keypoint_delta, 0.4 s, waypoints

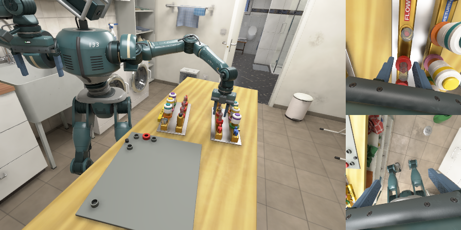R -453 232 622, 0 100 0, -100 0 -9, 110. L 270 460 788, 0 100 0, 93 0 -36, 43. Base. Camera 1383, 3 52 85, 100 -6 0

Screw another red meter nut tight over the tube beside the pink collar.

R500500500 L500500501464499515537499483 B500500500
